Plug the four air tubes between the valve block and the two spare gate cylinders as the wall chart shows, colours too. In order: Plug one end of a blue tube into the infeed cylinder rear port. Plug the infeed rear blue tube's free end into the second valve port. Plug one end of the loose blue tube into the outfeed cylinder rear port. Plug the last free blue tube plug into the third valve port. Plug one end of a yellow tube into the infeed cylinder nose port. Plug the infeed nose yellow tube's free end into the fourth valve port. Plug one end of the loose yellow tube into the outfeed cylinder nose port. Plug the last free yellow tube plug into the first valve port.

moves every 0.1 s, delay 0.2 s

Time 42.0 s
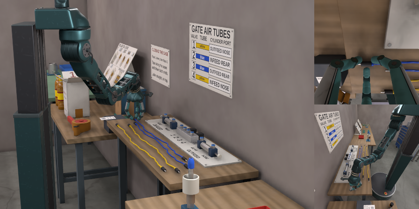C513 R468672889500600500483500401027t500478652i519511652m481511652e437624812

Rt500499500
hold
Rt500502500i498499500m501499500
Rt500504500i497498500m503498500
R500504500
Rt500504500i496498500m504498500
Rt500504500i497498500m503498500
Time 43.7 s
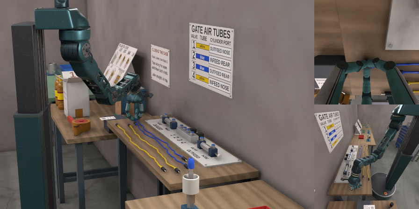C513 R468672889500600500483500401005t500494647i506504648m484509651e438624812

hold
R500490499500499499500
R501479497499498498500
R505477493497495493500
R508484488495492489500
R509490485494490487500
R510493484494489486500
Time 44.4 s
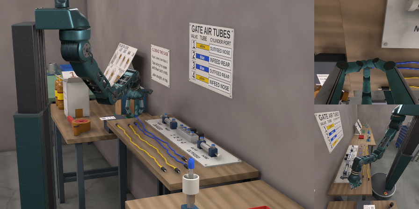C513 R469666888504600499486499401005t500494647i506504648m484509652e437623813

R511495484493489486500
R511495483493489486500
R511495483493489486500
R511495483493489486500
R511495483493489485500
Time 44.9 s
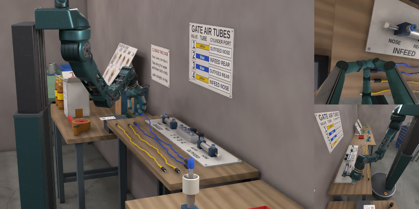C513 R475662879529595491504489401005t500494647i506504648m484509652e434627810

R510495484494489485500
R510495484494489486500
R511495483493490486500
R512495483493490486500
R511496483493489486500
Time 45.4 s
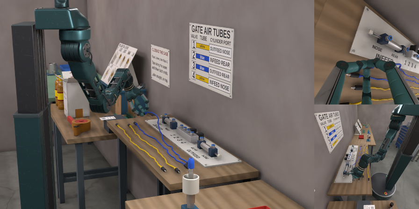C513 R481659871554583489519475405005t500494647i506504648m484509652e431632804

R511496483493489486500
R511496482493489485500
R511496482494489485500
R512496482494489485500
R512495483493489486500
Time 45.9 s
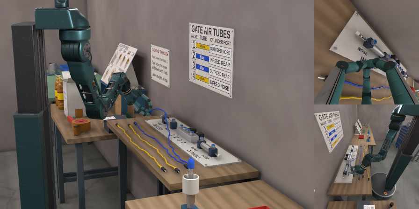C513 R488657862575566492528458414005t500494647i506504648m484509652e427638795

R512495483493489486500
R512496483494490485500
R512496482494490485500
R512496482493489486500
R512496482493489486500
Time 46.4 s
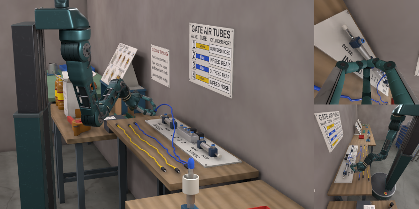C513 R494654854590544502531441425005t500494647i506504648m484509652e423643783

R512496483494489485500
R512496483494489485500
R512496482493489486500
R512496482493489486500
R511495484494490487500
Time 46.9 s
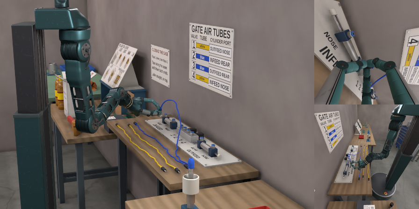C513 R500651845596521517527426439005t500494647i506504648m484509652e419646770

R510496485495491488500
R508497488496493490500
R506498491497495492500
R504499496498497496500
hold
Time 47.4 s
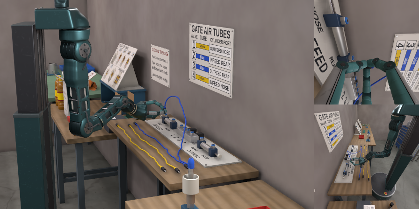C513 R506648837595503532519415451005t500494647i506504648m484509652e414647761

R500500500
hold
hold
hold
R505500502500500499500
R510501505
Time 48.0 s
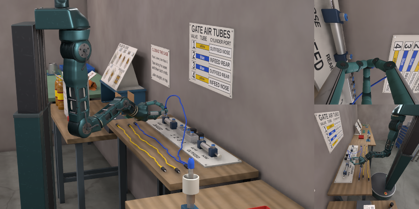C513 R506648836594500534517413453005t500494647i506504648m484509652e413647760

R515501507500500499500
R517502508500500499500
R518503508500500499500
R517505508500500499500
R512508505
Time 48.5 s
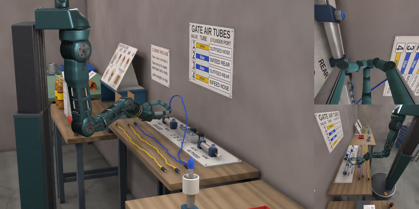C513 R513649839594499534516413453005t500494647i506504648m484509652e417647763

R506511502500500499500
R502511501
R500508500
R500506500
R500505500
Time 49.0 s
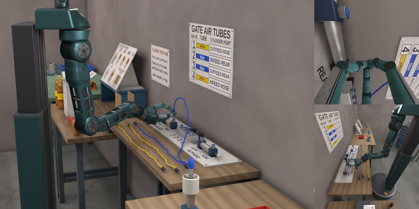C513 R517653841594497534514413453005t500494647i506504648m484509652e420647766

R500504500
hold
hold
R500506499499500502500
R500510499
R500512498498500503500
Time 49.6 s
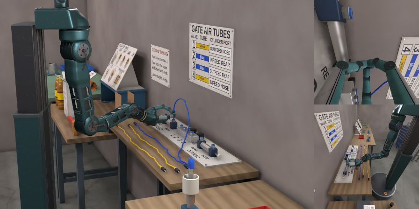C513 R517654841594497534514413453005t500494646i506504648m484510652e420647766

R500513498
R500515498498501503500m542476462
R500517497498501504500
R500519497
R500519497498500505500
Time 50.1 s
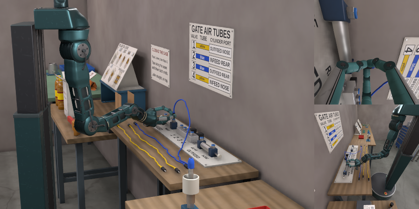C513 R517656841594498534515413454004t500495646i506503648m483510652e420647766

R499519496
R499520496
R499521496497501505500
Rt500521484
hold
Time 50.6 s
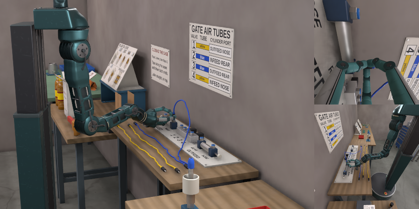C513 R517657841594499534516413454004t500495646i506503648m483510652e420647766

hold
R500513497500500502500
R500505499501500499500
R500500500501500499500
R500497500
R500496500
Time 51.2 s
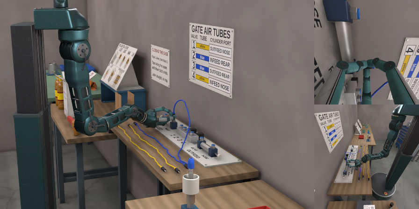C513 R517657841594497534515413454004t500495646i506503648m483510652e420647766

R500497500
R500501500
R500504500
hold
R500504500
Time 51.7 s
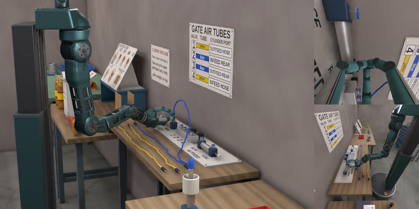C513 R517657841594498534515413454004t500495646i506503648m483510652e419647766

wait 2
R500504499t500518487i473484474m539477467
R499504499t500505497i487492490m525485484
R498504499t500489504i506503502m505497497
R497503499t500483506i513508505m498501501
R496501498t500483506m497502500
R493498498t500485505i512507504
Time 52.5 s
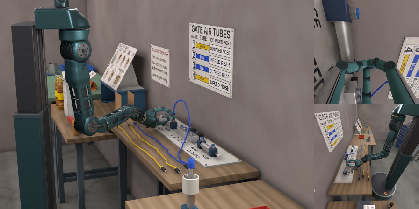C513 R517657841594497534514413453006t500493647i507504648m483510652e419647766

R485496494t500494502i505503501
R477496488499500499500t500499500i502501500m500500501
R477496476495499498500t500503499m501500500
R483497466489498497500
R492499458485497497500
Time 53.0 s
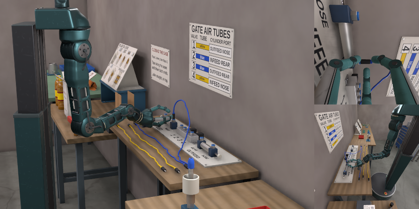C513 R511656838594498534515412454031t500475653i520512653m480512652e415647762

R498500457483496496500
R501500456482496496500
R502500457481496497500
R502500458481497498500
R502499458482497498500
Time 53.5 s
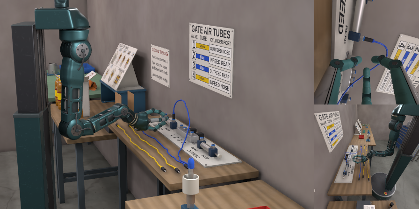C513 R506655819592502540511403478028t500478652i520511652m481511652e403647752

R503499459482496499500
R504500459481496500500
R505500460481496500500
R505499460481497501500
R506499460482497501500
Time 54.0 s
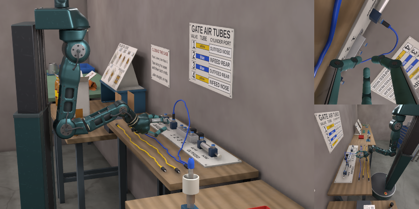C513 R507656797589514544510401512028t500478652i520511652m481511652e397646753

R506499460482496502500
R506499460481496503500
R507499461481496503500
R508499461482496503500
R508499462482496504500
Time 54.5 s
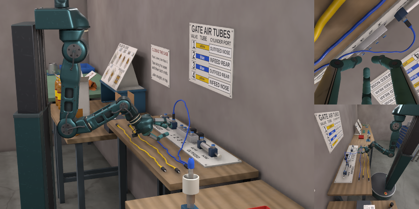C513 R509656776584532543511411544028t500478652i520511652m481511652e401647758

R508499461482496505500
R509499461482496506500
R509499461482496506500
R510500462482496507500
R510500461483496507500
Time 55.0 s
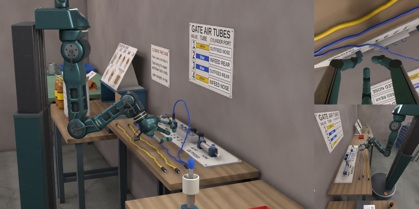C513 R513656756578551537513430570028t500478652i520511652m481511652e414647758

R511499461483496508500
R512499460483496508500
R513499460483496509500
R513499460484496509500
R514499460484496510500
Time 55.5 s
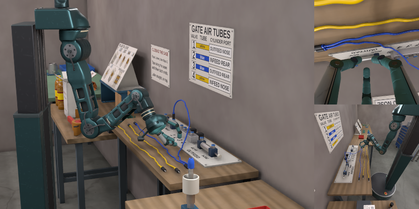C513 R518656735567570524514456589028t500478652i520511652m481511652e430646753

R515499459485495510500
R516499459485495510500
R516500461486496510500
R515502467488497509500
R511506475491498507500
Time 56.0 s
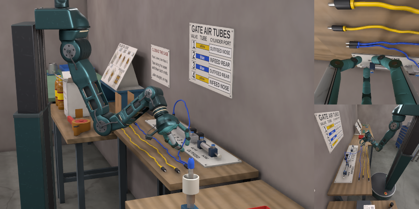C513 R524656714552585508511484598028t500478652i520511652m481511652e445640746

R508509483494498505500
R504507492
hold
hold
hold
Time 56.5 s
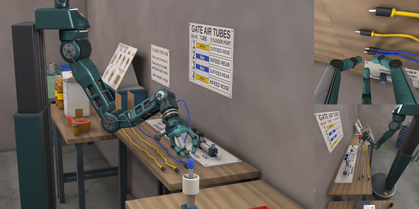C513 R529659702541591498507499600028t500478652i520511652m481511652e452636743

hold
R500500500
R501500499500500501500
R504503495500500506500
R508505490500501511500
R512507485500501515500
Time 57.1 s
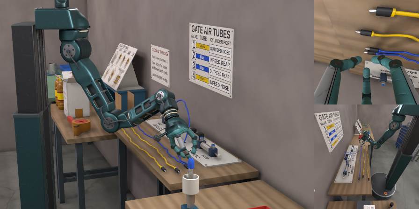C513 R529659702541591498507499600028t500478652i520511652m481511652e452636743

R513509483500501518500
R513511484501501519500
R511512488501501517500
R507515493500501514500
R504518498500500510500
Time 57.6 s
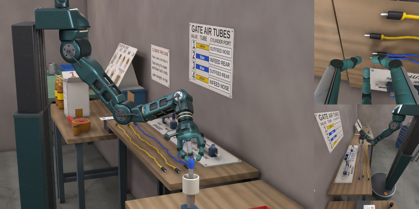C513 R534664695516599499509500600028t500478652i520511652m481511652e467624737

R502516500500500506500
R500512501
R498506504
R496503507
R495500510
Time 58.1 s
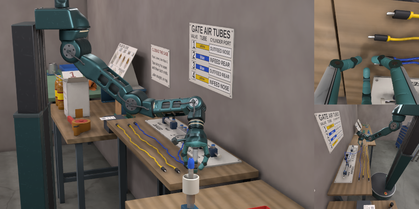C513 R536671693500600500510500600028t500478652i520511652m481511652e476614734

R494500512
R494501514
R494500514
R494500513
R494501512i500500501
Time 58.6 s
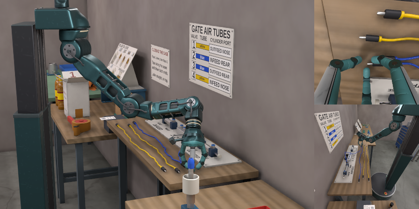C513 R533672698500600499510501600028t500478652i519511652m481511652e473619738

R495502510
R496502508
R498501505
hold
hold
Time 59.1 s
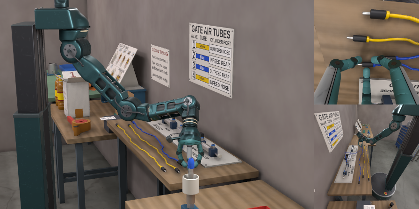C513 R531672704500600499510501600027t500478652i518511652m481511652e470623741

Ri502501501
Rt500502500i498499500m502499500
Rt500504500i496498500m504498500
R500502500t500504500
Rt500504500i496498500m504498500
Rt500505500i496498500m504498500
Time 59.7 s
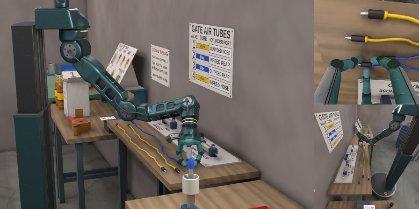C513 R530672704500600500510500600024t500479652i517510652m482510652e470623741

Rt500499500i496498500m500500499
Ri495497500m500500499
Rt500507497i491495495m510494495
Rt500522489i475486482m527485483
R501502499t500533479i464479466m539477467
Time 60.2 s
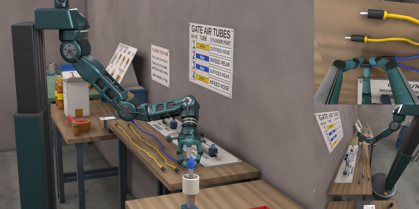C513 R530672704500600500510500600019t500481652i513508653m483510652e470623741

Rt500531478i463478462m542476462
Rt500523483i465480464m543475459
Rt500521485i467481467m543476461
hold
hold
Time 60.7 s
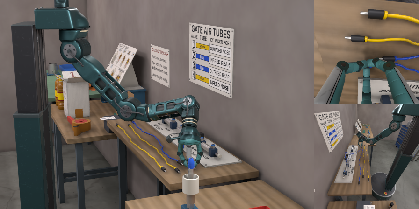C513 R530672704500600500510500600004t500495647i507504649m484509652e470623741

Ri466482466m543476460
Rt500520485i466482466m543476460
Ri466482466m543476460
Ri466483466m543476460
Ri466483467m543476460
Ri466483467m543476460
R500495501t499520486i466483467
R500483502500500499500t499520486i465484467m543476459
R499477508501501495500t499520486i465484467m544476459
R497480516504501490500t499520486i465484467m544476459
R495488524506502486500t499519486i465484466m544476458
R495492527507503484500t499519486i465485466m544476458
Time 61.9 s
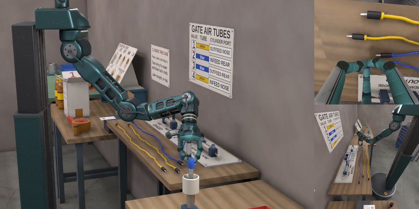C513 R531667705503600500510500599004t500495647i507504649m484509652e469624742

R495495528508503484500t499519486i465485466m544476458
R495496527509503484500t499519486i465485466m544477458
R495496528510503484500t499519487i465485467m544477458
R495496528511504485500t499519487i465485467m544477458
R495496528512504486500t499518487i465485466m544477457
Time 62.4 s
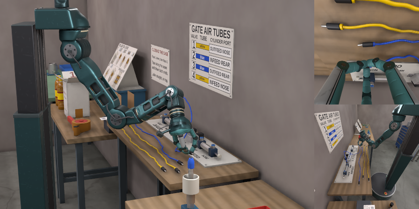C513 R529662719530595511513485598004t500495647i507504649m484509652e457634746

R496497527512504487500t499518487i465485466m544477457
R496497527513505487500t499518488i465485467m544477457
R496497527514505488500t499518488i464486467m544477457
R495496527514505489500t499518488i464486467m544477457
R496496526514505489500t499518488i464486467m545477456
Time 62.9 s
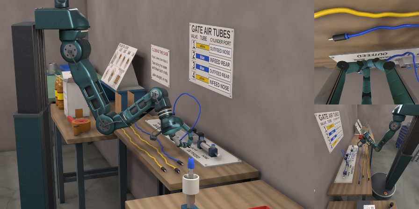C513 R528660734554580525513462592004t500495647i507504649m484509652e444641750

R496496526515505489500t499517488i464486467m545477456
R496497526516505490500t499517488i464486467m545477456
R496497526516505492500t499517489i464486467m545477456
R496497526516505493500t499517489i464486467m545477456
R496497526516505493500t499517489i464487467m545477455
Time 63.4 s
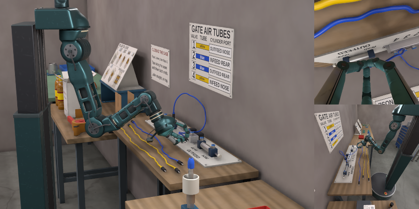C513 R526657748571560537512438577004t500495647i507504649m484509652e432645754

R496497526517506493500t499517489i464487467m545477455
R496497526517506494500t499516489i464487467m545477455
R496497526518505495500t499516489i464487467m545477455
R497497526518505496500t499516489i464487467m545477455
R497497526518505497500t499516489i464487467m545477454
